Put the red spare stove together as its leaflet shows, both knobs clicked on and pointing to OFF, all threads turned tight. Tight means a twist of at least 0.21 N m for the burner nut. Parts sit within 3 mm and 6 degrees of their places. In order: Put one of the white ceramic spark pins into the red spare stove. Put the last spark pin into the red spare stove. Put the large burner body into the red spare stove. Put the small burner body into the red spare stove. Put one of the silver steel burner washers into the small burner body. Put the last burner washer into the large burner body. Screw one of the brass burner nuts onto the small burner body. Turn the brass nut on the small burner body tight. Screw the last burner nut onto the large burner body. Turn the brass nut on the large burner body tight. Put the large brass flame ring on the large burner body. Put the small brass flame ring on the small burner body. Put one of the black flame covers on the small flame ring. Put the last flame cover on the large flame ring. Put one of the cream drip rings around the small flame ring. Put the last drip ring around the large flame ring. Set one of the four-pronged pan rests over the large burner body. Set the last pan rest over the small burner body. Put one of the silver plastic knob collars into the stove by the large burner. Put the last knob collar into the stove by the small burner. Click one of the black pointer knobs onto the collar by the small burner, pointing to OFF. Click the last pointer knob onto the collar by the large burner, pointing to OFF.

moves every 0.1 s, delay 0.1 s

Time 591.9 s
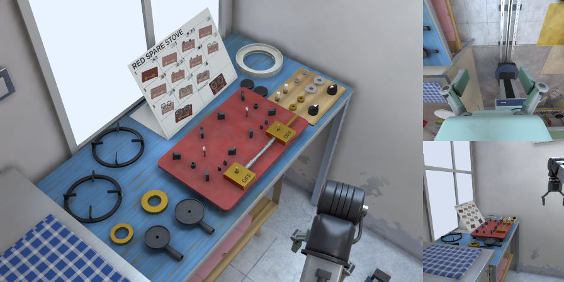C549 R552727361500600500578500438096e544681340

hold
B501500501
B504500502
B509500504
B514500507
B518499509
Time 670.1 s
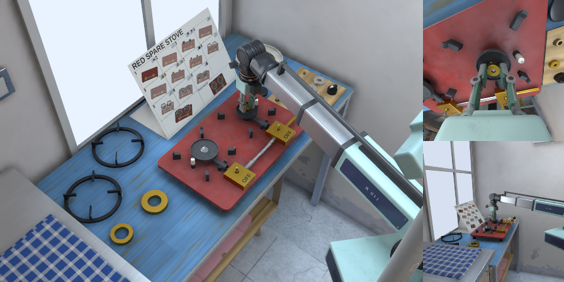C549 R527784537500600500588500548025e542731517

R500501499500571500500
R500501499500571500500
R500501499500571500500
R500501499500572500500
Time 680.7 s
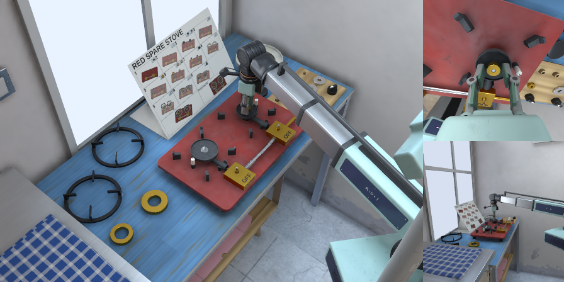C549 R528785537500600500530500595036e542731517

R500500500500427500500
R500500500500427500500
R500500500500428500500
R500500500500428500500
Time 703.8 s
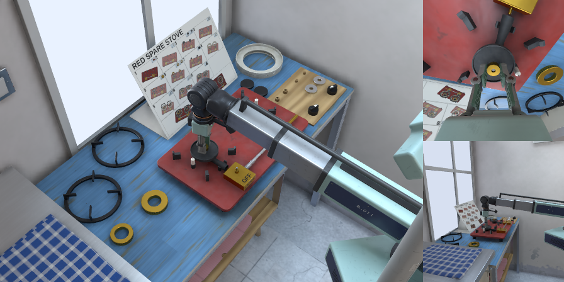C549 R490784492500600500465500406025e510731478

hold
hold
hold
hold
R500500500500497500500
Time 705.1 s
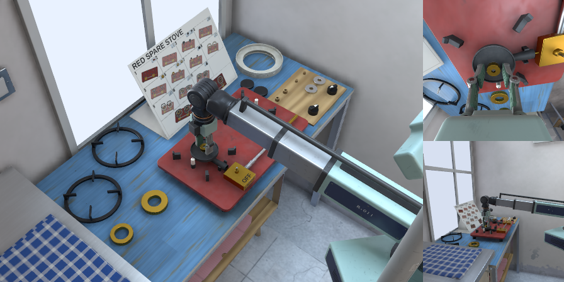C549 R490784492500600500572500431036e510731478

R500500500500429500500
R500500500500429500500
R500500500500428500500
R500500500500428500500
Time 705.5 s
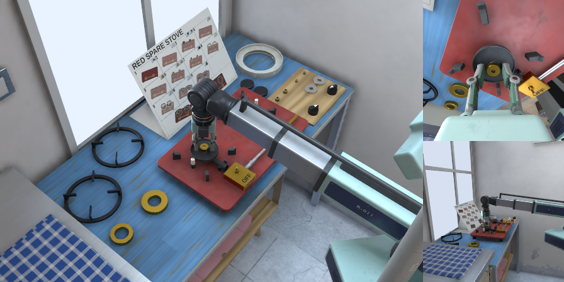C549 R490784492500600500600500508036e511731478

R500500500500429500500
R500500500500429500500
R500500500500429500500
R500500500500429500500
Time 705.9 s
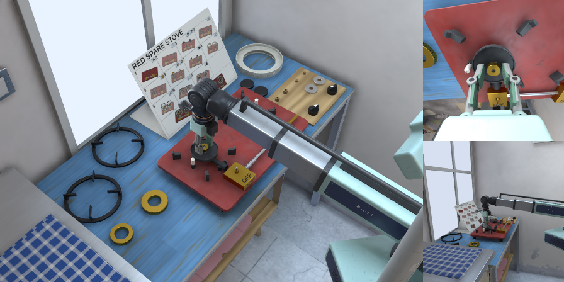C549 R490784492500600500568500573036e511731478

R500500500500429500500
R500500500500429500500
R500500500500428500500
R500500500500428500500
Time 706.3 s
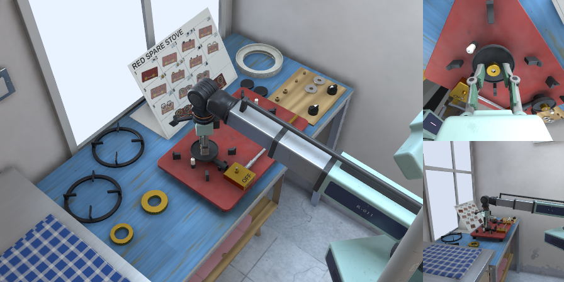C549 R490784492500600500480500598036e511731478

R500500500500429500500
R500500500500429500500
R500500500500429500500
R500500500500429500500
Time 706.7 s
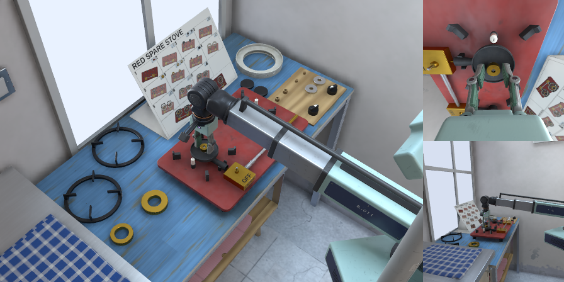C549 R490784492500600500414500550036e511731478

R500500500500429500500
R500500500500432500500
R500500500500452500500
R500500500500475500464
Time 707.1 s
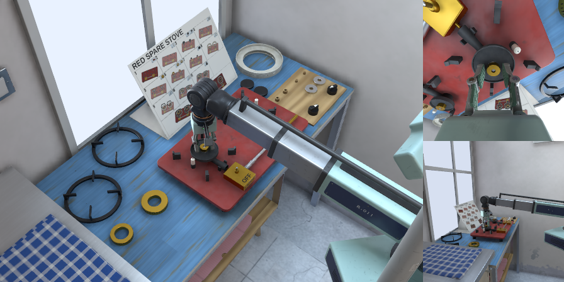C549 R490784492500600500404500471036e510731478

hold
hold
hold
R500500500500500500500
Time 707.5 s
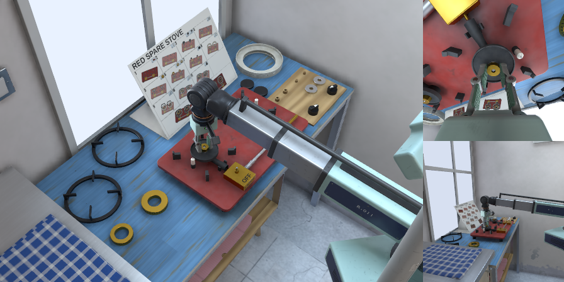C549 R490784492500600500409500459025e510731478

hold
R500500500500504500500
R500500500500523500500
R500500500500546500500
R500500500500562500500
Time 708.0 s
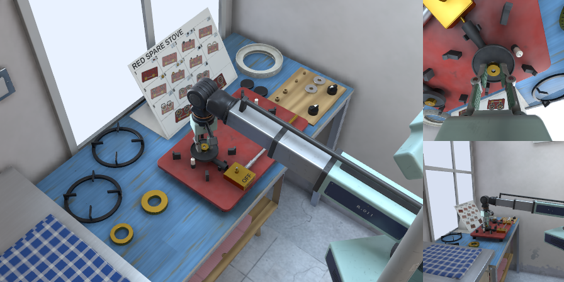C549 R490784492500600500404500472025e510731478

R500500500500569500500
R500500500500571500500
R500500500500571500500
R500500500500571500500
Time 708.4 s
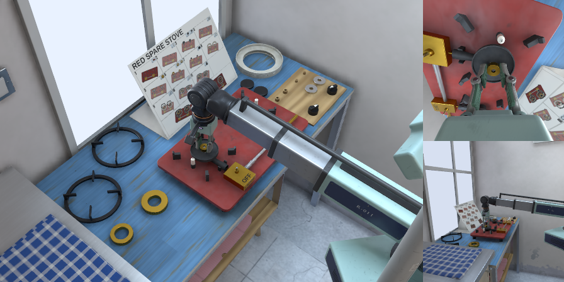C549 R490784492500600500409500540025e511731478

R500500500500571500500
R500500500500572500500
R500500500500572499500
R500500500500571499500
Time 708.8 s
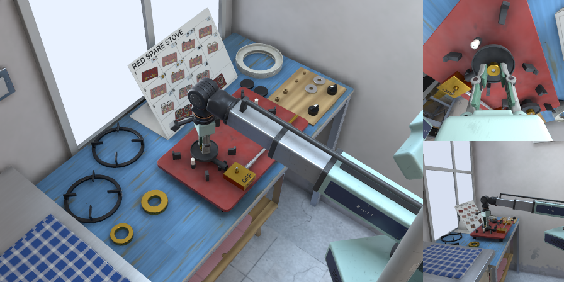C549 R490785492500600500480500598025e511731478

R500500500500571499500
R500500500500571500500
R500500500500572500500
R500500500500572500500
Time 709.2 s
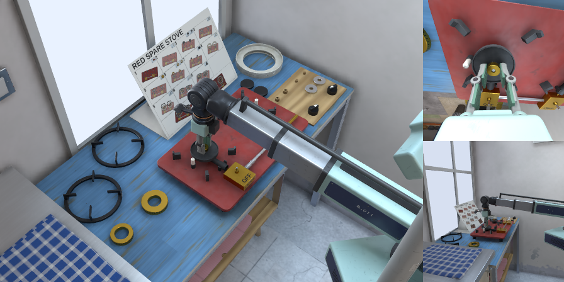C549 R490785492500600500560500580025e511731478

R500500500500571500500
R500500500500571500500
R500500500500571500500
R500500500500571500500
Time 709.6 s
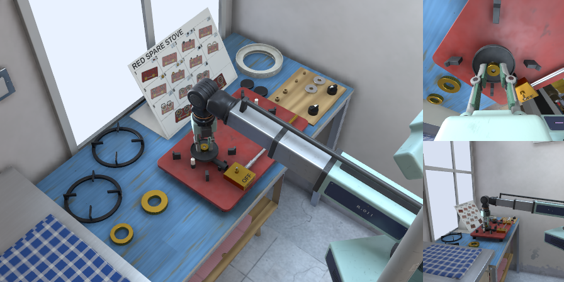C549 R490785492500600500600500508025e511731478

R500500500500571500500
R500500500500572500500
R500500500500572500500
R500500500500572500500
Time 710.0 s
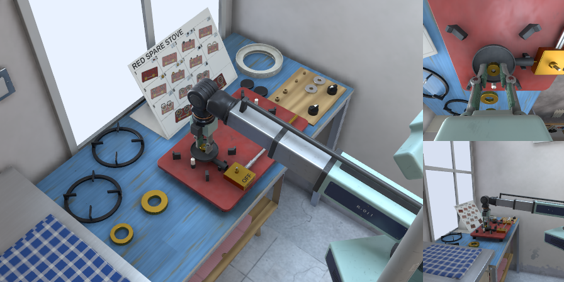C549 R490785492500600500572500431025e511731478

R500500500500571500500
R500500500500571500500
R500500500500567500500
R500500500500548500500
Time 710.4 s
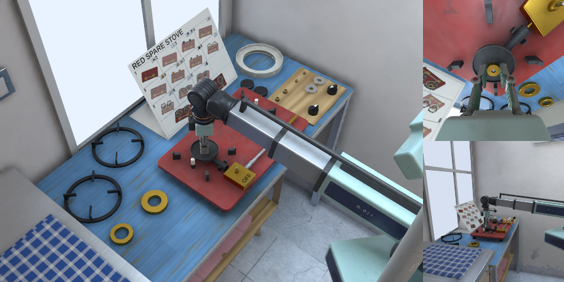C549 R490785492500600500496500400025e511731478

hold
R500500500500509500500
hold
hold
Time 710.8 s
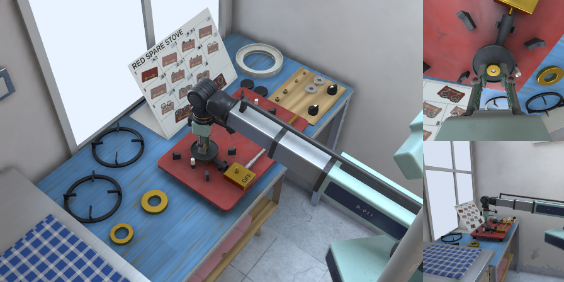C549 R490785492500600500465500406025e510731478

hold
R500500500500500500511
hold
hold
hold
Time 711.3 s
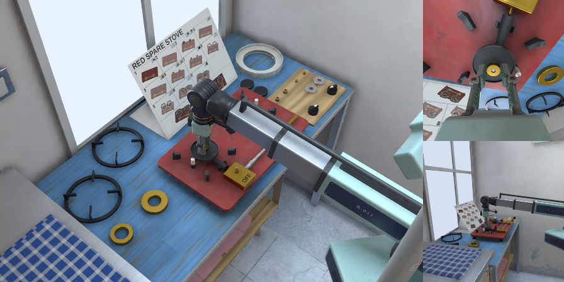C549 R490785492500600500465500406036e510731478

hold
hold
R500500500500487500500
R500500500500465500500
R500500500500444500500
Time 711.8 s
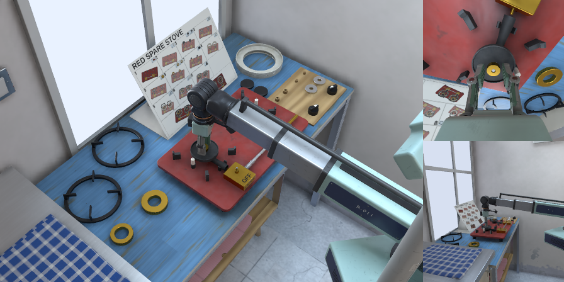C549 R490785492500600500472500404036e510731478

R500500500500434500500
R500500500500430500500
R500500500500429500500
R500500500500429500500
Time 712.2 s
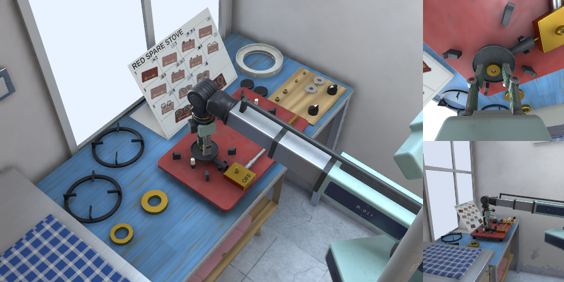C549 R490785492500600500547500412036e511731478

R500500500500429500500
R500500500500429500500
R500500500500428500500
R500500500500428499500
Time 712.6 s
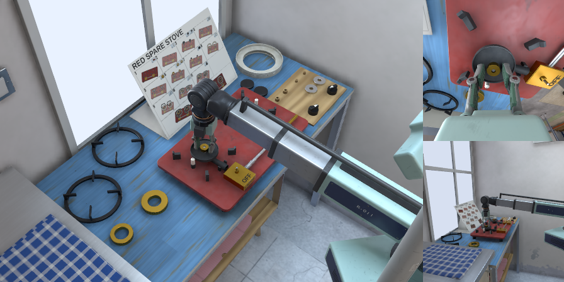C549 R490785492500600500594500466036e511731478

R500500500500429499500
R500500500500429500500
R500500500500429500500
R500500500500429500500
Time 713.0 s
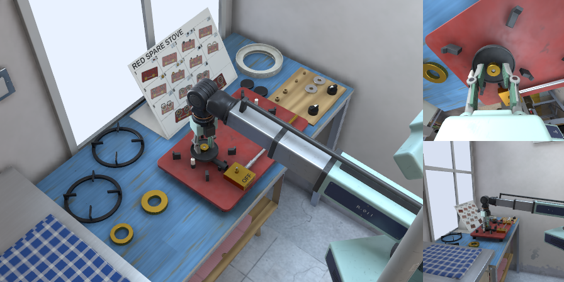C549 R490785492500600500582500557036e511731478

R500500500500429500500
R500500500500429500500
R500500500500429500500
R500500500500428500500
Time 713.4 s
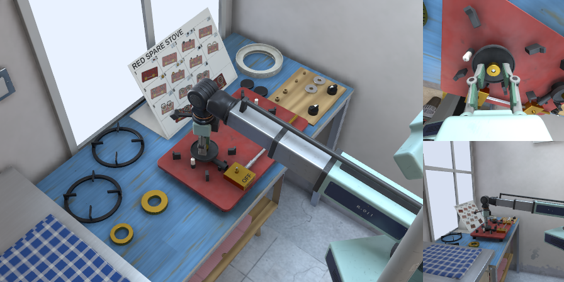C549 R490785492500600500512500599036e511731478

R500500500500428500500
R500500500500429500500
R500500500500429500500
R500500500500429500500
